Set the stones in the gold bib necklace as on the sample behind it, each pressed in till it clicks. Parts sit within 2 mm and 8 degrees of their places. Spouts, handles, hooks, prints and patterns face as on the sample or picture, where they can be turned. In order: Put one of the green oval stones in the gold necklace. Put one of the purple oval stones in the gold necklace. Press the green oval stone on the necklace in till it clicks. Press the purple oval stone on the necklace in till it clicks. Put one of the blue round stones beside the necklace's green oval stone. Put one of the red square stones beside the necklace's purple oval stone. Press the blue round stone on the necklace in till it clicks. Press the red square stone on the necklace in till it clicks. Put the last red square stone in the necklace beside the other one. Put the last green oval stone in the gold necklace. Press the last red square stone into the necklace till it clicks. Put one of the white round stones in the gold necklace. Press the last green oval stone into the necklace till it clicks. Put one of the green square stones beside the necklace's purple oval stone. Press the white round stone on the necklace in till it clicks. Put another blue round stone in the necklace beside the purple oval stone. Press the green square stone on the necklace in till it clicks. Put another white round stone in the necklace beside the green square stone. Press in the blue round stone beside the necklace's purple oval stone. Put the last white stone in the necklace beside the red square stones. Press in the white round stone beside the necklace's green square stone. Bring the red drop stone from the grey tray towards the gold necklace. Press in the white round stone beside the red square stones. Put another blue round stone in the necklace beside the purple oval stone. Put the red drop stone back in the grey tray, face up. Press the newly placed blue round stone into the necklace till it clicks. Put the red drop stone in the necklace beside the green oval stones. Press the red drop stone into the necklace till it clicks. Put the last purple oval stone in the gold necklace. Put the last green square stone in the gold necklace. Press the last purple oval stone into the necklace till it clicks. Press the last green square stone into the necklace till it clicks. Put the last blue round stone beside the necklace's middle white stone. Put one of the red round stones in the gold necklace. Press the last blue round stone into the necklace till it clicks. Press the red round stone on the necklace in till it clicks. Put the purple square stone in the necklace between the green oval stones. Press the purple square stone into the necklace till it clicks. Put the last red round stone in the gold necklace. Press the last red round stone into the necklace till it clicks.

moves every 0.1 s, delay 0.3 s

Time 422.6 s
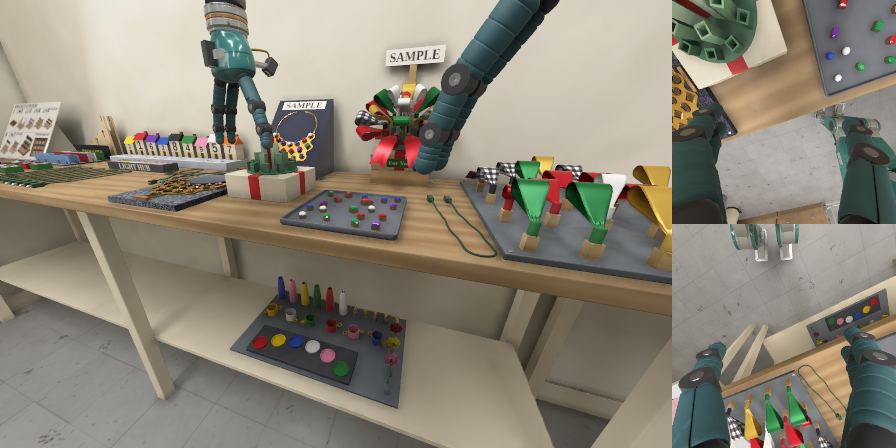C523 R531505285500600500427500568126t500425646i512574647m488574647e589455238 L457504360500600500573500431126t500575645i512426647m488426647e399438315 E543523

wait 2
B500503501
B500506503
B500509504
B500511505
B500514507
B500517508
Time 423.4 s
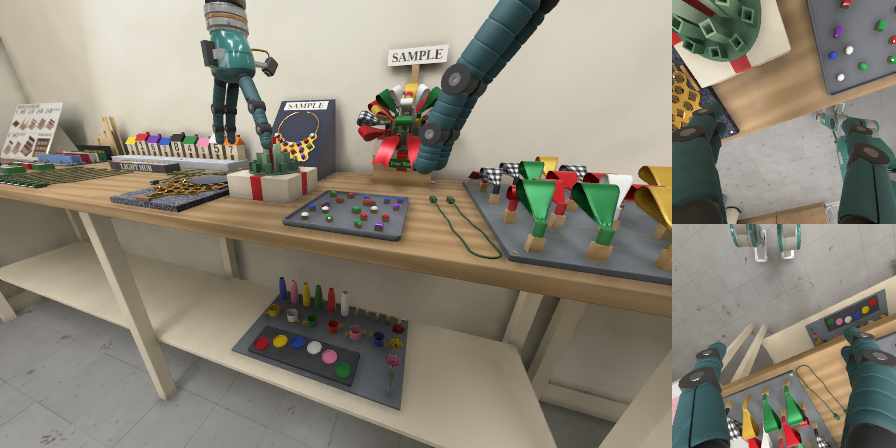C523 R531505285500600500427500568126t500425646i512574647m488574647e589455238 L457504360500600500573500431126t500575645i512426647m488426647e399438315 E543523

B500519509
B500521510
B500524511
B500526512
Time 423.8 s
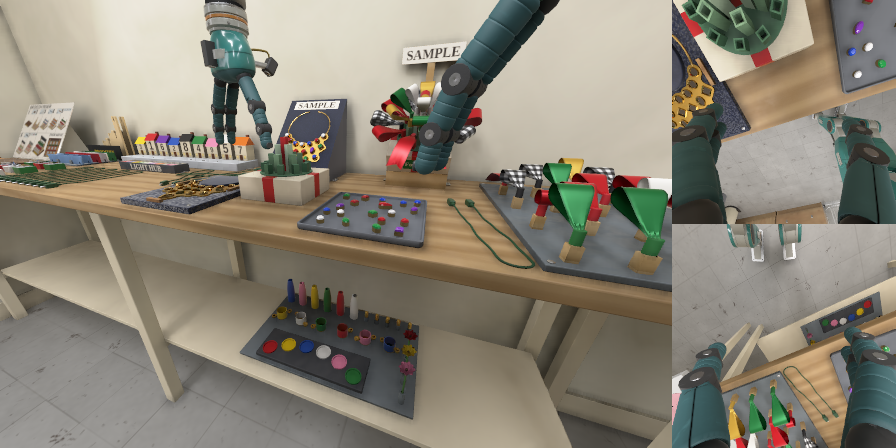C523 R531505285500600500427500568126t500425646i512574647m488574647e590455237 L457504360500600500573500431126t500575645i512426647m488426647e400438314 E543523

B500528513
B500530514
B500532515
B500533516
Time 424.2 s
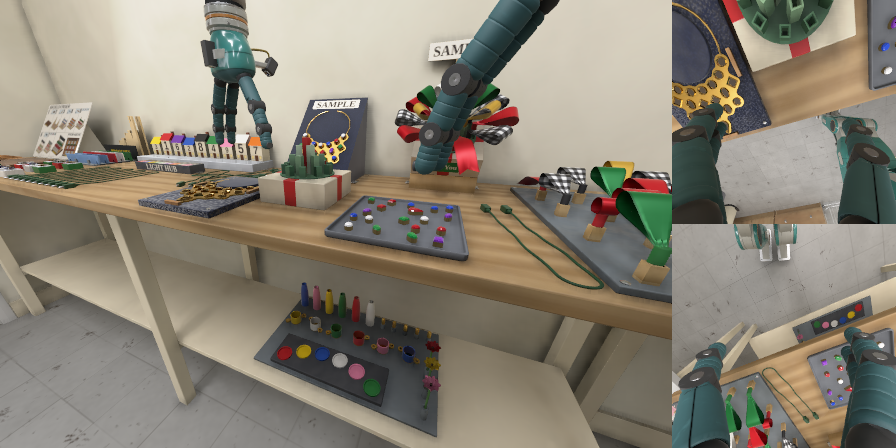C523 R531505285500600500427500568126t500425646i512574647m488574647e590455237 L457504360500600500573500431126t500575645i512426647m488426647e400438314 E543523

B500535516
B500536517
B500537517
B500538518
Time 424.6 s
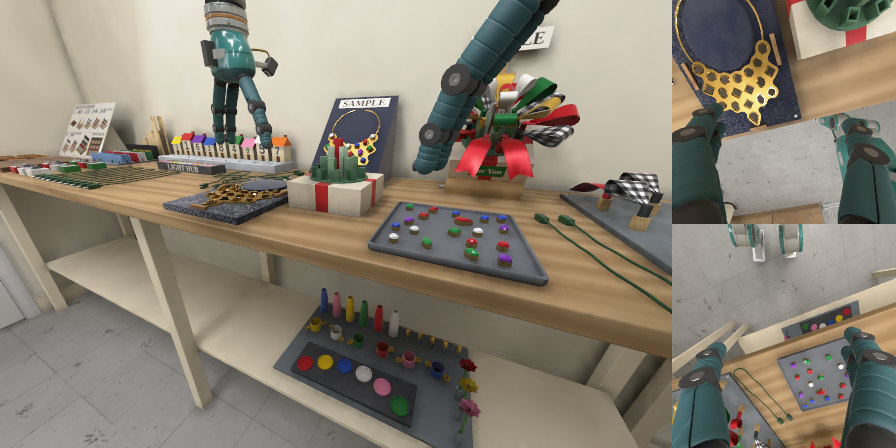C523 R531505285500600500427500568126t500425646i512574647m488574647e591455236 L457504360500600500573500431126t500575645i512426647m488426647e401438314 E543523

B500539518
B500539518
B499539518
B499540519
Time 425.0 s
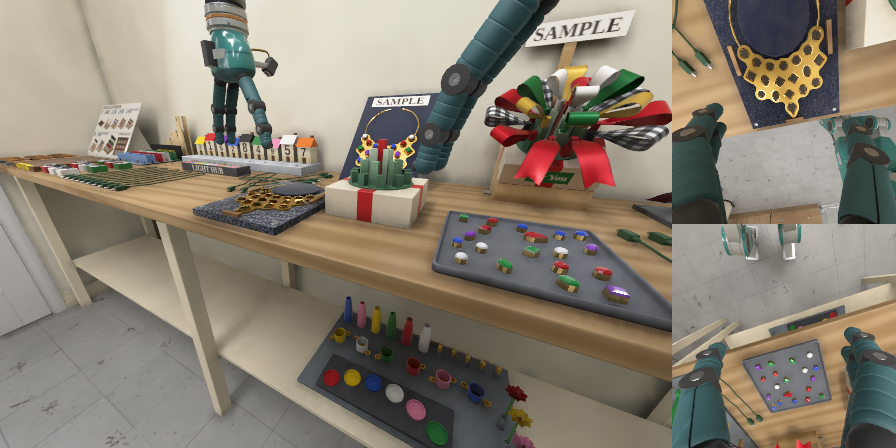C523 R531505285500600500427500568126t500425646i512574647m488574647e589455238 L457504360500600500573500431126t500575645i512426647m488426647e399438315 E543523

B500540519
B500539518
B500539518
B500538518
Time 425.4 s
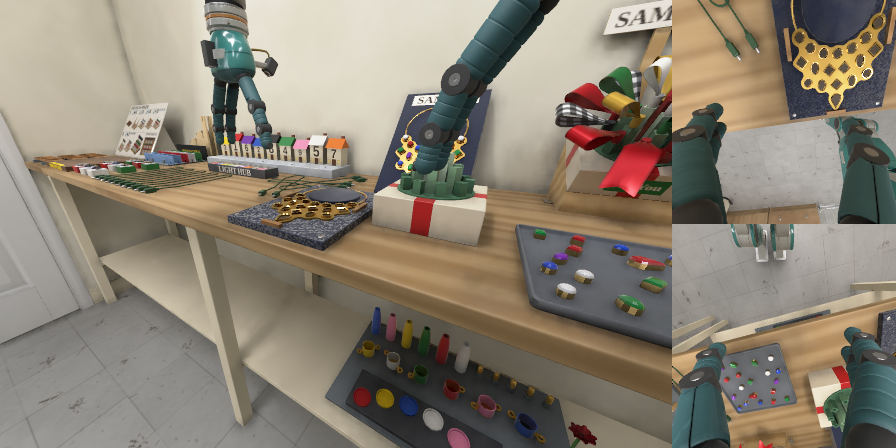C523 R531505285500600500427500568126t500425646i512574647m488574647e591455236 L457504360500600500573500431126t500575645i512426647m488426647e401438314 E543523

B500537517
B500536516
B500534516
B500533516
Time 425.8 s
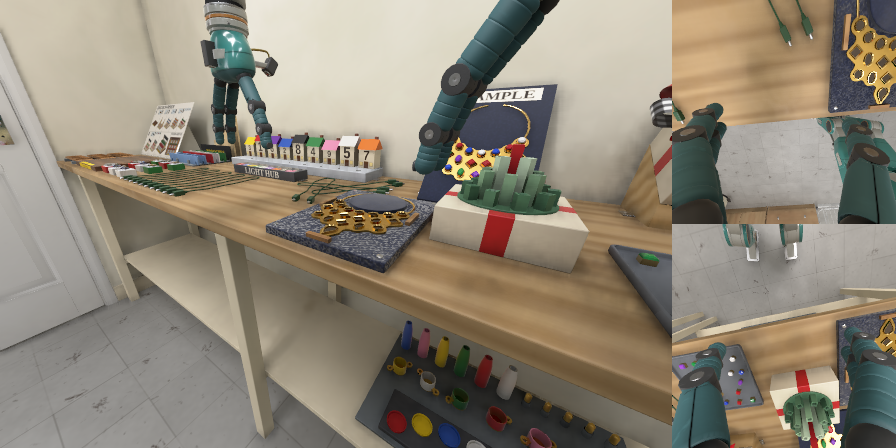C523 R531505285500600500427500568126t500425646i512574647m488574647e591455236 L457504360500600500573500431126t500575645i512426647m488426647e401438314 E543523

B500532515
B499530514
B499528513
B500525512
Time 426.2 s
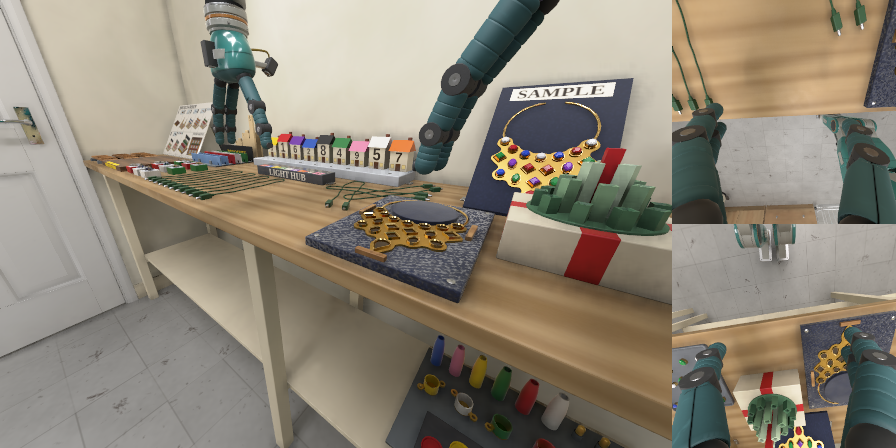C523 R531505285500600500427500568126t500425646i512574647m488574647e589455238 L457504360500600500573500431126t500575645i512426647m488426647e399438315 E543523

B501523511
B500521510
B500519509
B500516507
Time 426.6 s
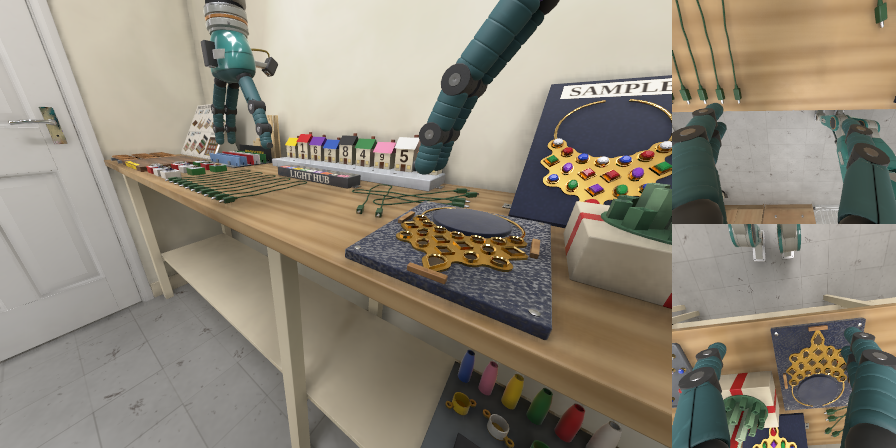C523 R531505285500600500427501568126t500425646i512574647m488574647e590455237 L457504360500600500573500431126t500575645i512426647m488426647e400438314 E543523

B500514506
B500511505
B500508504
B500505503
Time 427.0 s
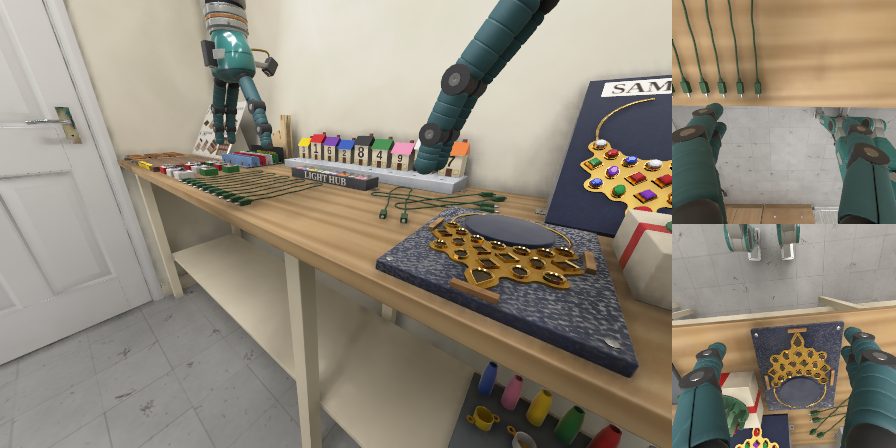C523 R531505285500600500427501568126t500425646i512574647m488574647e590455237 L457504360500600500573500431126t500575645i512426647m488426647e400438314 E543523

hold
hold
hold
hold
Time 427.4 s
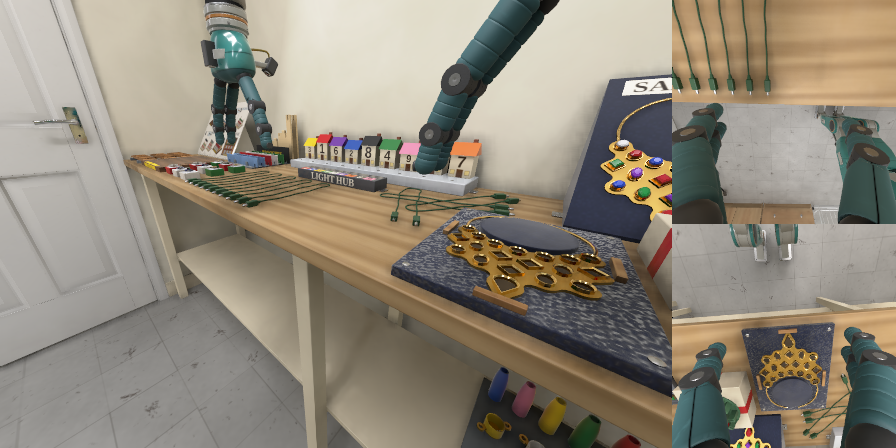C523 R531505285500600500427500568126t500425646i512574647m488574647e589455238 L457504360500600500573500431126t500575645i512426647m488426647e399438314 E543523

hold
hold
E489500
E465500
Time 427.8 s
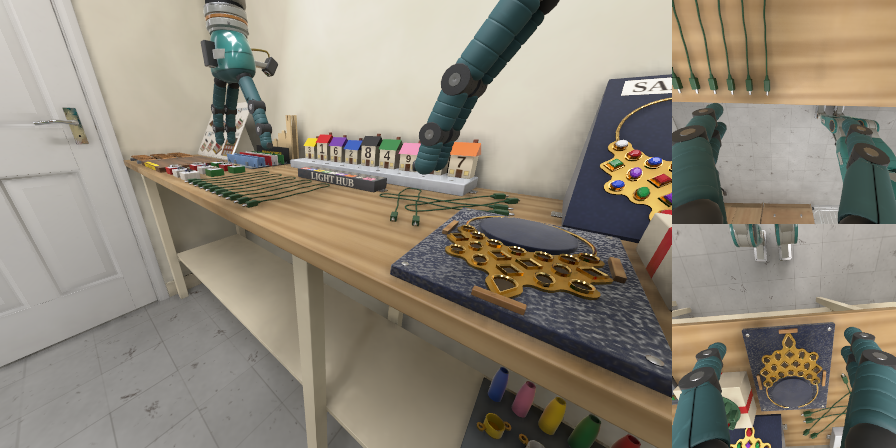C523 R531505285500600500427500568126t500425646i512574647m488574647e589455238 L457504360500600500573500431126t500575645i512426647m488426647e399438315 E543523

E432500
E400500
E375500
E362500
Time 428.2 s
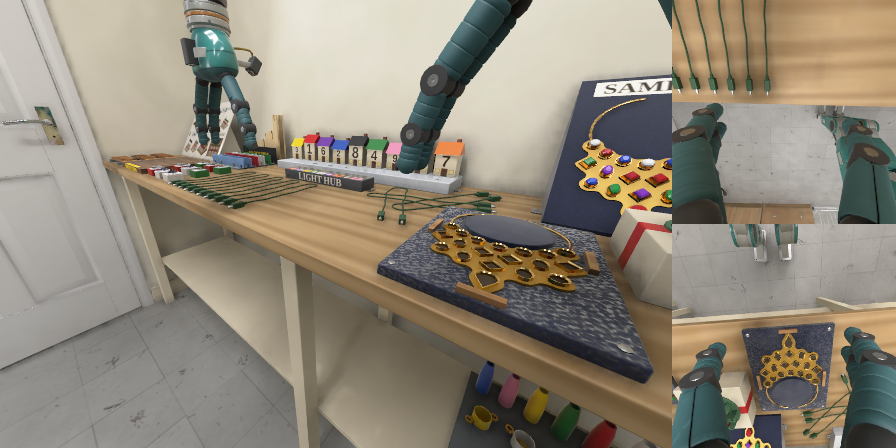C523 R526505287500600500422500562126t500425646i512574647m488574647e588455245 L447504356500600500578500437126t500575645i512426647m488426647e392438306 E539523

E362500
E376500
E403500
E438500
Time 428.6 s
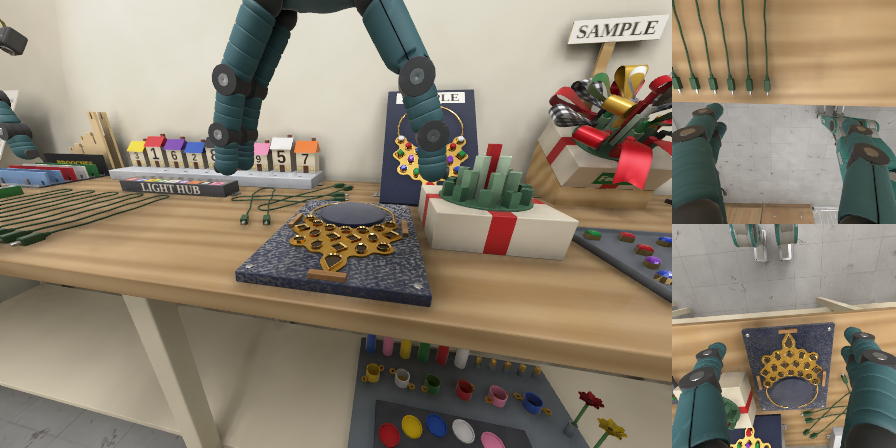C523 R492505292500600500401500514126t500425646i512574647m488574647e566455287 L388504312500600500599500485126t500575645i512426647m488426647e366438241 E509523

hold
hold
hold
hold
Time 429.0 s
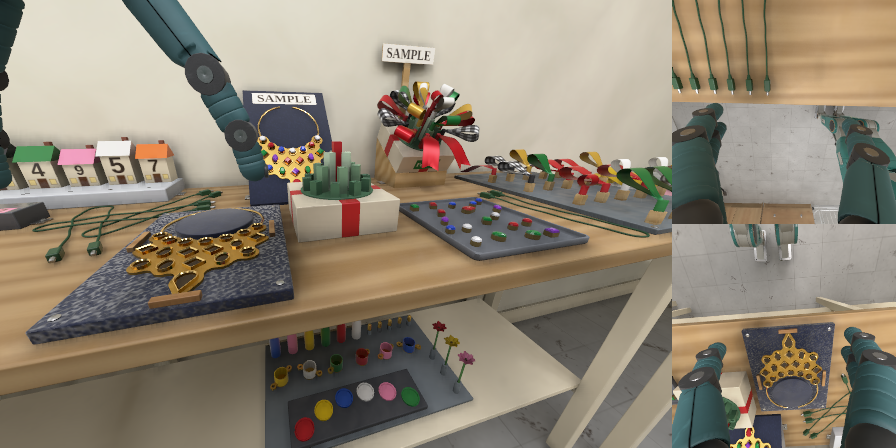C523 R466505284500600500403500474126t500425646i512574647m488574647e536455308 L363504261500600500597500525126t500575645i512426647m488426647e370438187 E485523

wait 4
L501501502500500499500
L503501504501499498500
L506502507501498498500
L508503509501498497500
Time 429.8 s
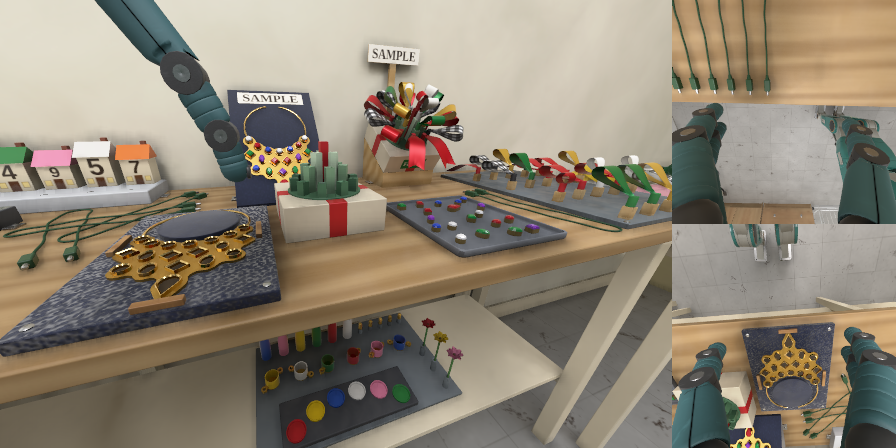C523 R464505283500600500404500471126t500425646i512574647m488574647e534455309 L362504257500600500596500528126t500575645i512426647m488426647e371438184 E484523

L510503512501498496500
L512503515502498496500
L515502518501498496500e494513513
L518501520501499495500e494512517
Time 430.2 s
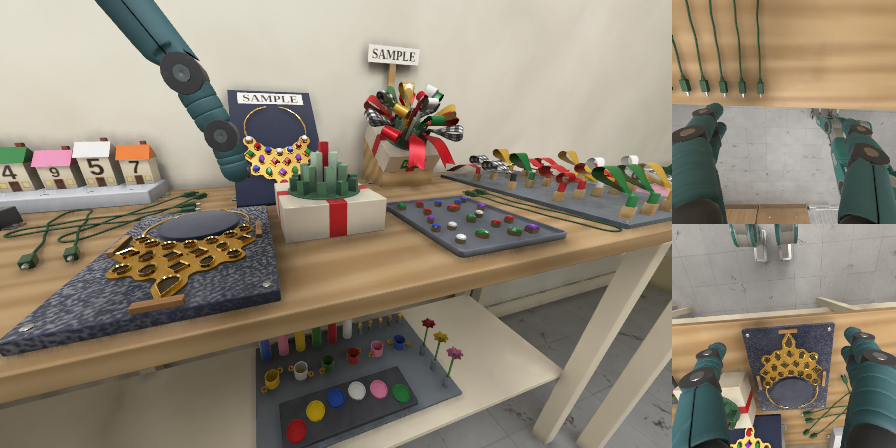C523 R464505283500600500404500471126t500425646i512574647m488574647e534455309 L364505260503600501596497529126t500575645i512426647m488426647e370441186 E484523

L523498525501499495500e495510522
L524497525500499496500e496509525
L525496525499500497500e498506527
L526493525e500502529
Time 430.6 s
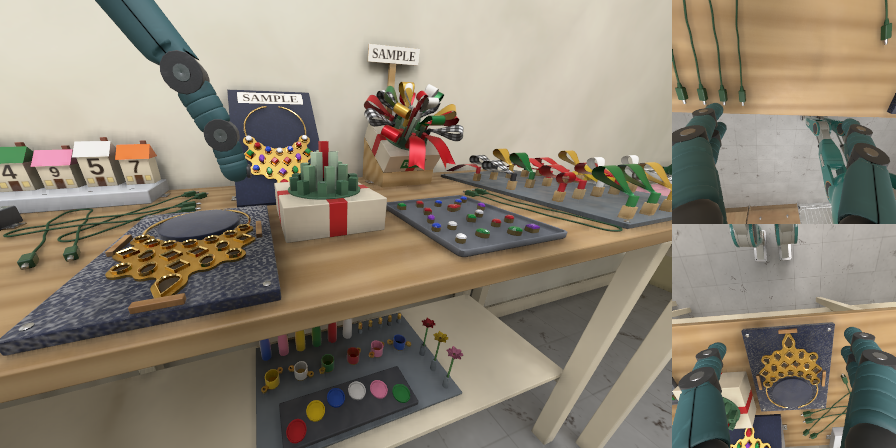C523 R464505283500600500404500472126t500425646i512574647m488574647e534455309 L371506267510599503594490532126t500575645i512426647m488426647e368446191 E484523

L527490524499501500500e502499529
L526488523499502501500e504496529
L525486522499502502500e505495527
Re500499500 L524485520499501503500e507491527
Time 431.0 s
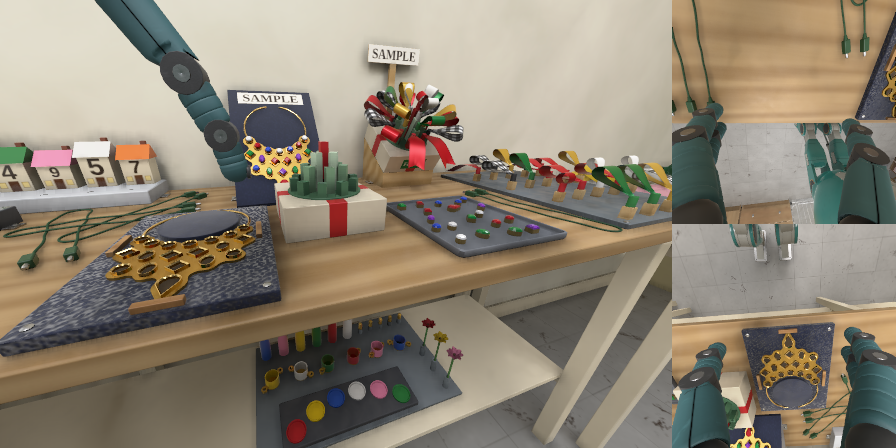C523 R464505283500600500404500471126t500425646i512574647m488574647e534455309 L382504278514599502593486533126t500575645i512426647m488426647e366449203 E484523

L523484517500501504500e509487524
L520484515500501505500e509487521
L517485512500501505500e510486519
L515486510500500504500e510485516
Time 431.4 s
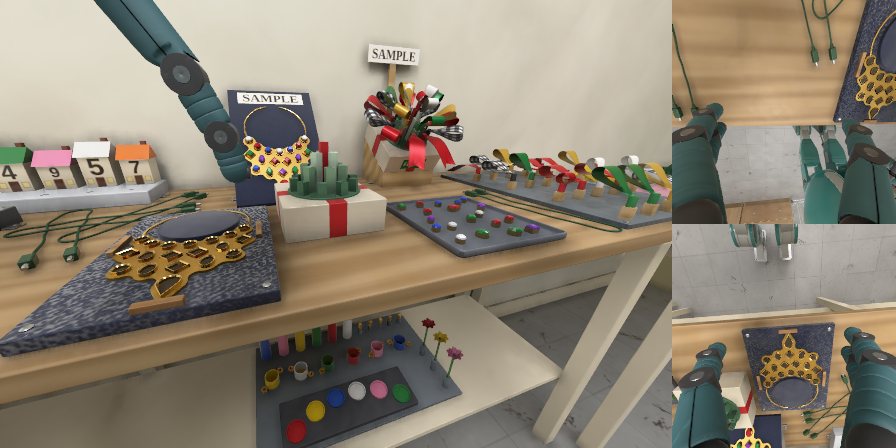C523 R464506283500600500404500472126t500425646i512574647m488574647e534455309 L393498288511599500594489531126t500575645i512426647m488426647e369446216 E484523

L512488508500500504500e509487513
L509490506500500504500e507491510
L506493504e504495506
L503495502500500501500e503496504
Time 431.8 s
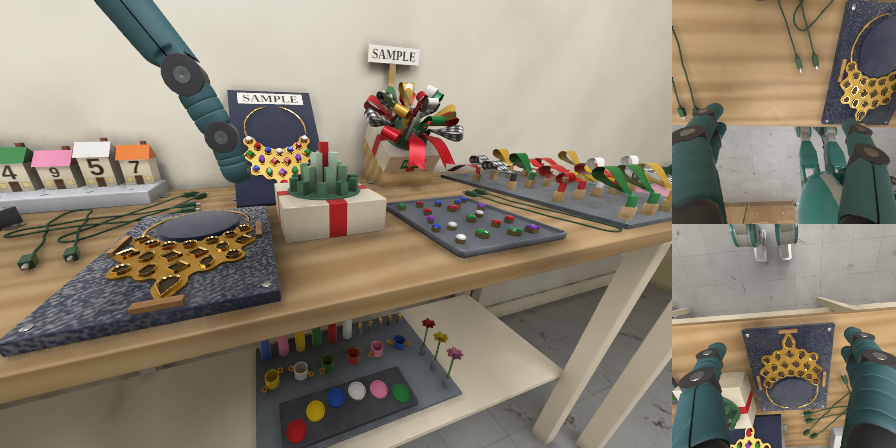C523 R464506283500600500404500472126t500425646i512574647m488574647e534455309 L400492293505600500595495530126t500575645i512426647m488426647e373440224 E484523

hold
hold
L500500500
hold
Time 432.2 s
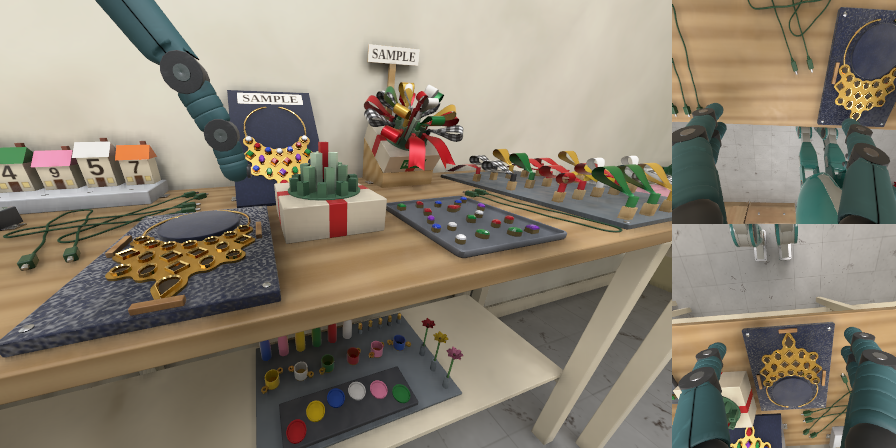C523 R464505283500600500404500471126t500425646i512574647m488574647e534455309 L403488295500600500595500530126t500575645i512426647m488426647e375437227 E484523

R501500500 L500501500
R507500504 L500506500500500502500
R514499509 L501513500499500504500
R526498516 L502525500498500506500
R537498522 L502535501498500509500
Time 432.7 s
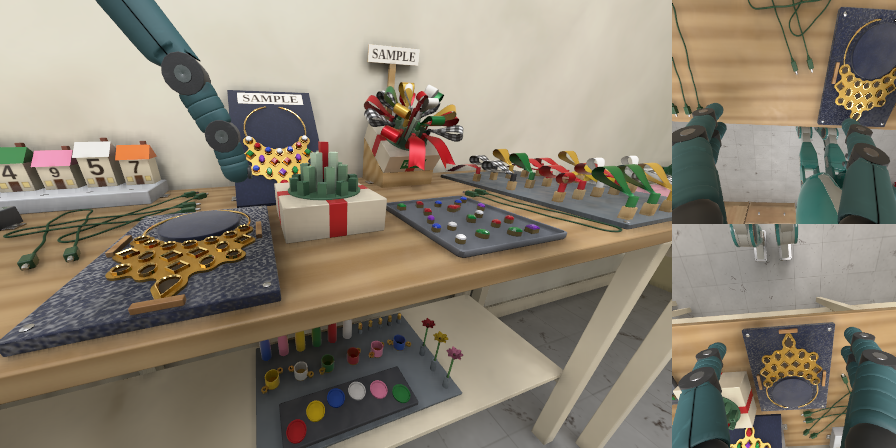C523 R465505283500600500404500471126t500425646i512574647m488574647e534455309 L403488295500600500595500530126t500575645i512426647m488426647e375437227 E484523

R543498526500499500500 L502538501497500510500
R544497527 L502538500497500510500
R545497527 L501533500498500509500e506506516
R545497527 L501526500498500507500
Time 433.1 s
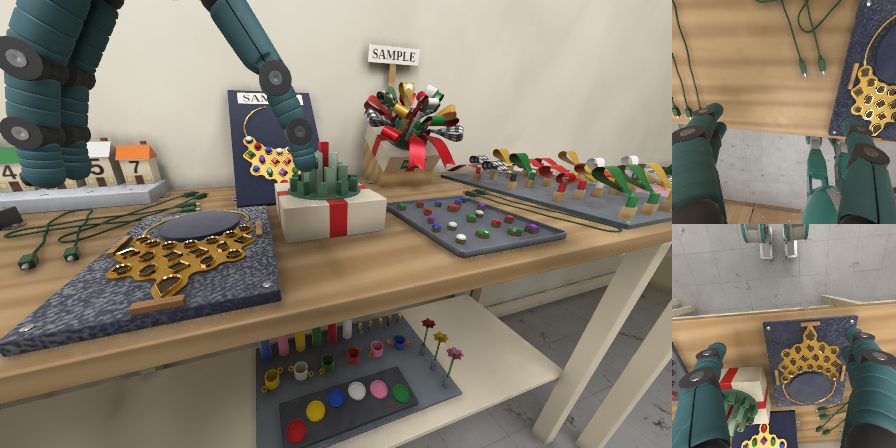C523 R477505291500600500404500471126t500425646i512574647m488574647e546455312 L403500295489599497595512530126t500575645i512426647m488426647e375439231 E484523

R545497527 L501517500499500504500
R545497527 L500511500499500503500
R545497527500499500500e545496487 L500506500
R545497527
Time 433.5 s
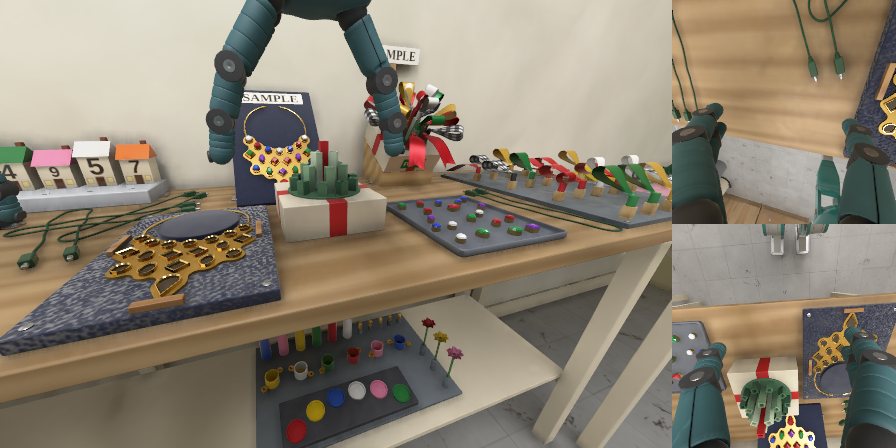C523 R497503303500600500404500471126t500425646i512574647m488574647e568456313 L403513296477597493592524529126t500575645i512426647m488426647e378442238 E484523

R545498527
R544498528
R544497528
R545497527500499499500
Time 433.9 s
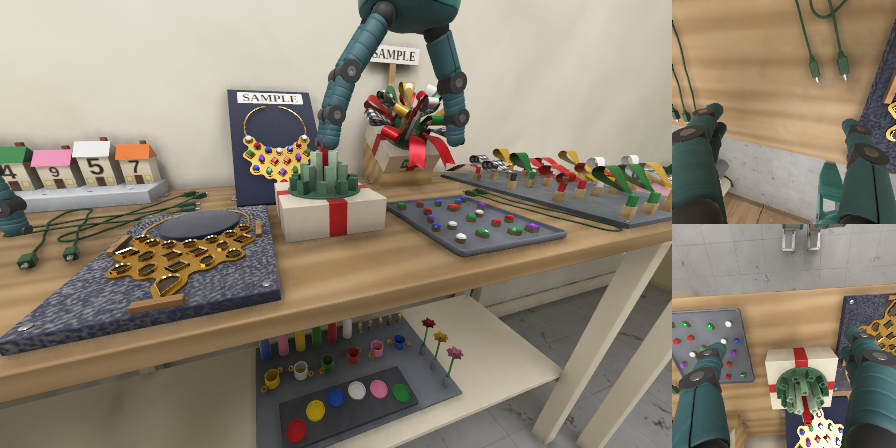C523 R514502313499600500405499470126t500425646i512574647m488574647e588455307 L403515296475597492592526529126t500575645i512426647m488426647e378444239 E484523

R544497526
R542497525e521493483
R536498522
R529498517
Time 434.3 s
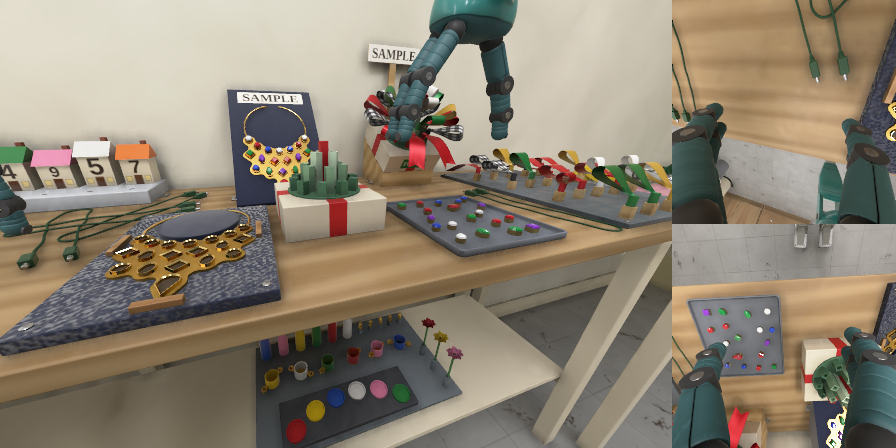C523 R534501326500600499405499469126t500425646i512574647m488574647e603455300 L403515296475597492592526529126t500575645i512426647m488426647e378444239 E484523

R520499512
R512498508501500500500
R505499504
R502500501
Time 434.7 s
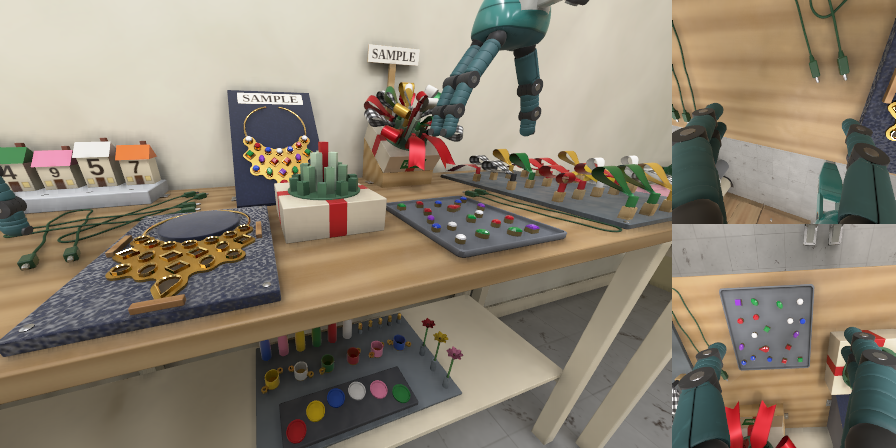C523 R550500335500600499405500469126t500425646i512574647m488574647e610453293 L403515296475597492592526529126t500575645i512426647m488426647e378444239 E484523

R500501500
hold
hold
hold
R500500498500498500500t500507500i500493500m500493500
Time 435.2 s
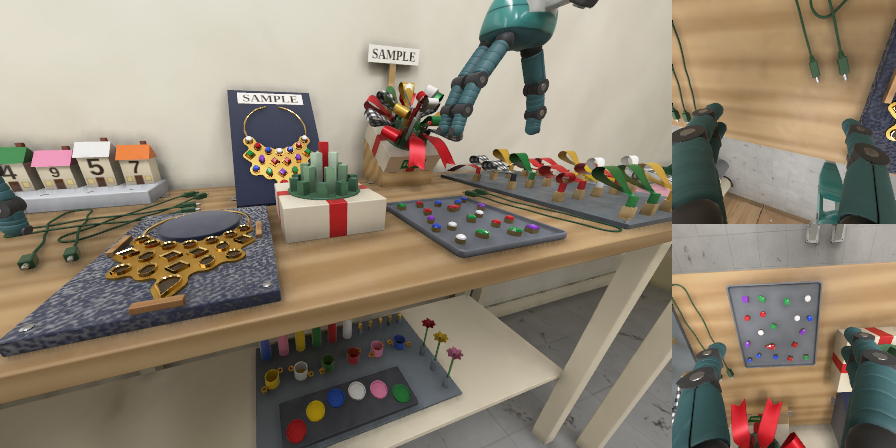C523 R553500337500600500405500469126t500425646i512574647m488574647e612453292 L403515296475597492592526529126t500575645i512426647m488426647e378444239 E484523

R501500496500497500500t500512500i500488500m500488500
R502500494500497500500t500511500i500489500m500489500
R502500492500496500500t500509499i500490499m500490499
R501503491500495500500t500507500i500489500m500489500
R502506491500495500500t500506500i500489500m500489500
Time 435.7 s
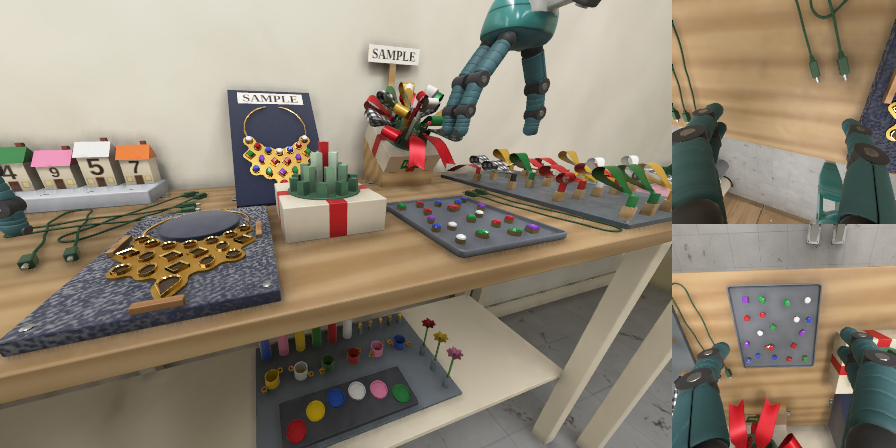C523 R553500337500600500406500467123t500429646i512569647m488569647e612453292 L403515296475597492592526529126t500575645i512426647m488426647e378444239 E484523

R502512492500494500500t500506500i500488500m500488500
R501516495500494500500t500507500i500489500m500489500
R501519497500493500500t500507500i500489500m500489500
R501519498500493500500t500508500i500488500m500488500
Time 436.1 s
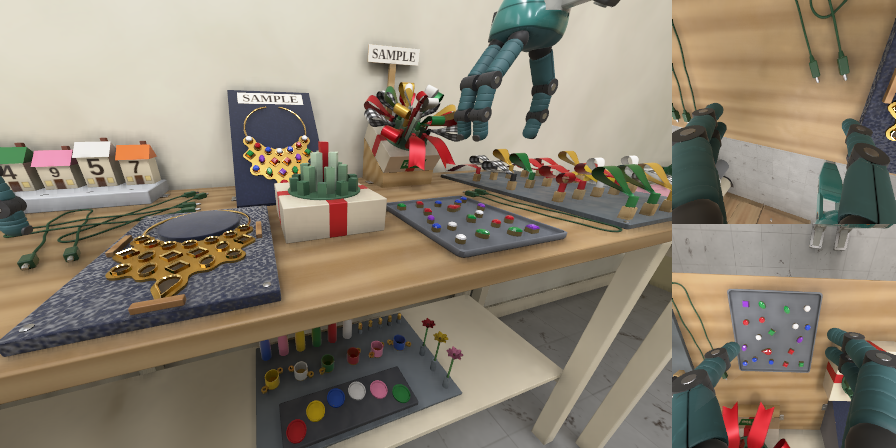C523 R554501333500600500408500460095t500442646i512553647m488553647e615453290 L403515296475597492592526529126t500575645i512426647m488426647e378444239 E484523

R500520498500493500500t500508500i500488500m500488500
R500520498500492500500t500509500i500488500m500488500
R500521499500492500500t500509500i500488500m500488500
R500520499500493500500t500509500i500488500m500488500
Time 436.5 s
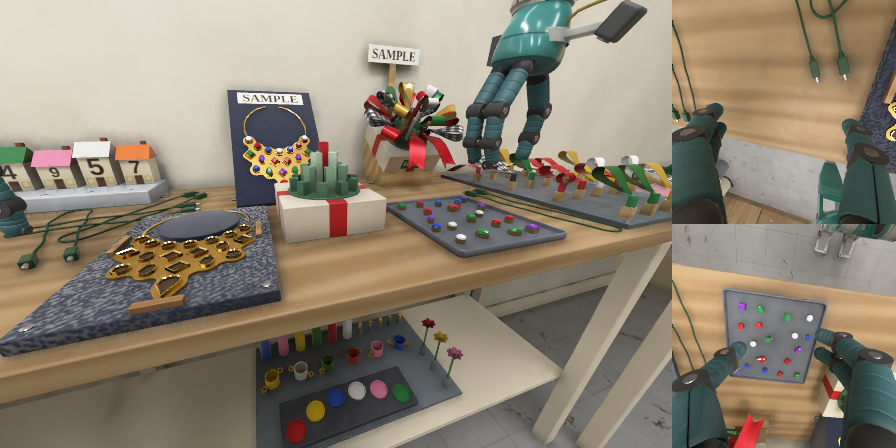C523 R554508331500600500412500452076t500449646i512542647m488542647e616455288 L403515296475597492592526529126t500575645i512426647m488426647e378444239 E484523

R501519499500493500500t500512500i500493500m500493500
R500517500500493500500t500512500i500494500m500494500
R500515500500493500500t500512500i500496500m500496500
R500514500500494500500t500506500i500498500m500498500
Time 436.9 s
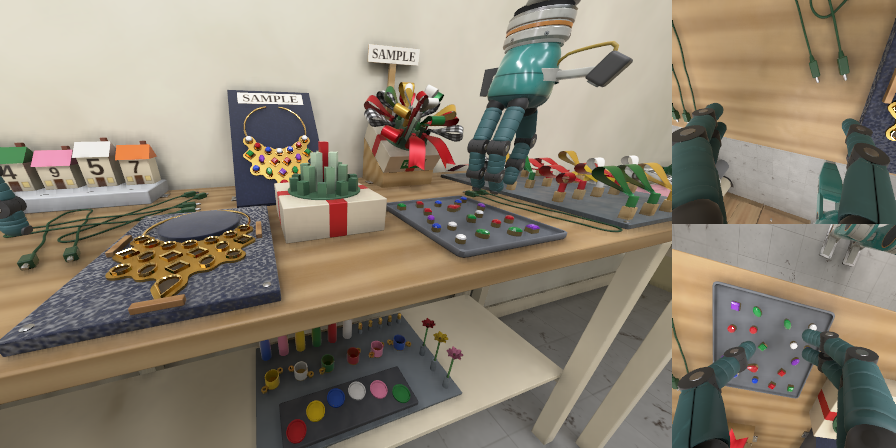C523 R554518330500600500419500441048t500461646i512526647m488526647e617458288 L403515296475597492592526529126t500575645i512426647m488426647e378444239 E484523

R500513500500494500500t500508498i500492498m500492498
R500511500500494500500t500504500i500499500m500499500
R500510500500495500500t500508498i500495499m500495499
R500508500500495500500t500516494i500490496m500490496
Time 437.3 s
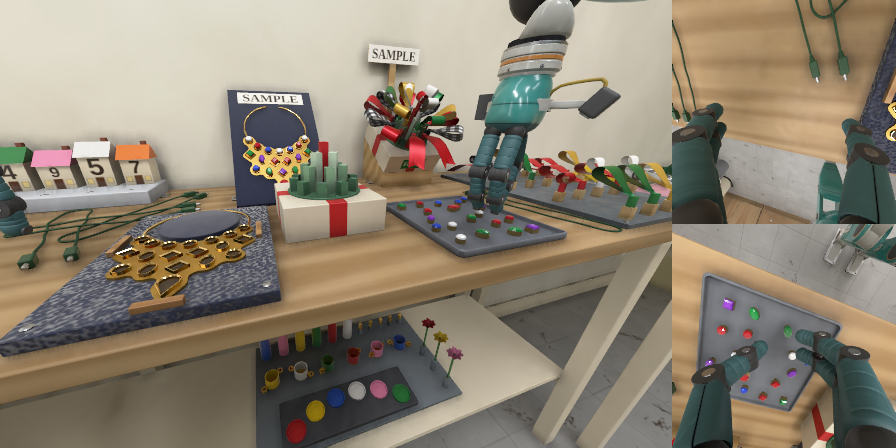C523 R554525330500600500425500433029t500474646i512520647m488520647e617460289 L403515296475597492592526529126t500575645i512426647m488426647e378444239 E484523

R500506500500495500500t500501500i500502500m500502500e499499501
R500505500500496500500
R500503500501496500500
R501501500501496500500
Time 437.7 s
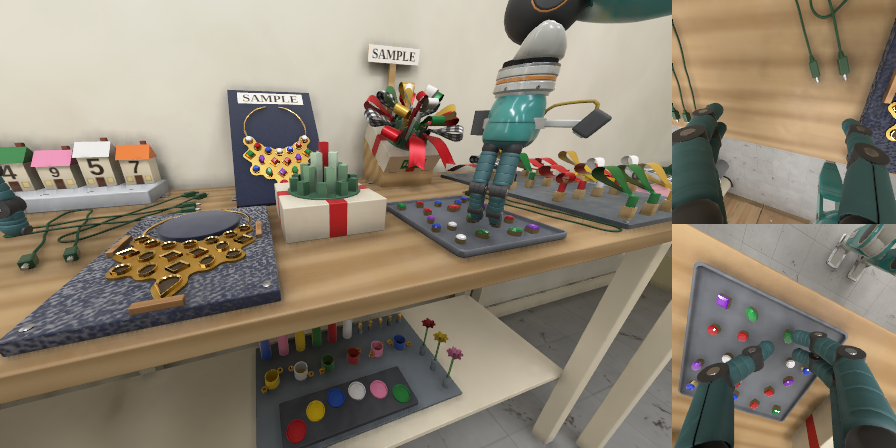C523 R554529330500600500431500428019t500480645i512516646m488516646e617462289 L403515296475597492592526529126t500575645i512426647m488426647e378444239 E484523

R500501500
R500501500
hold
hold
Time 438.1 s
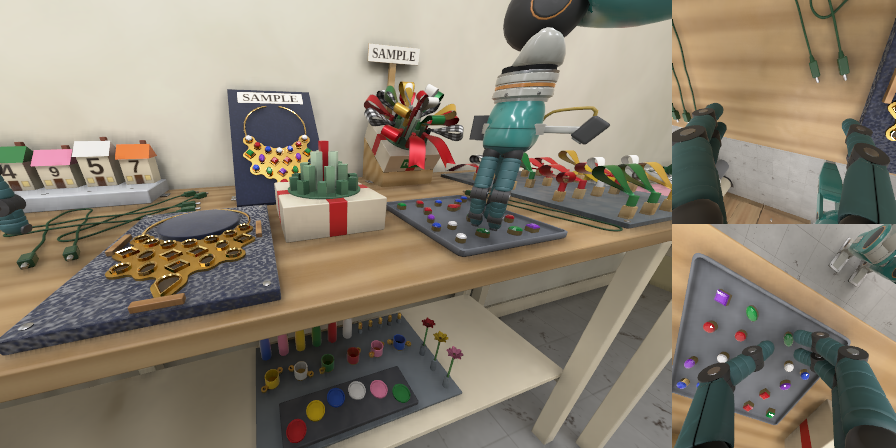C523 R554530330500600500436500423021t500481645i512518646m488518646e617461289 L403515296475597492592526529126t500575645i512426647m488426647e378443239 E484523

hold
R499504500500501500500
R498509500500502500500
R498510500
R499508500500501500500
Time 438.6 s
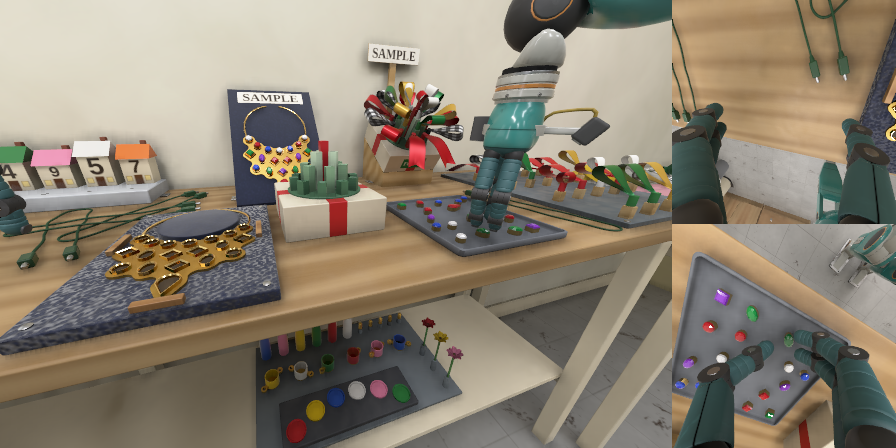C523 R555531330500600500437500423022t500480645i512519646m488519646e617461289 L403515296475597492592526529126t500575645i512426647m488426647e378443239 E484523

R500506500
R500505500
hold
Ri500500501
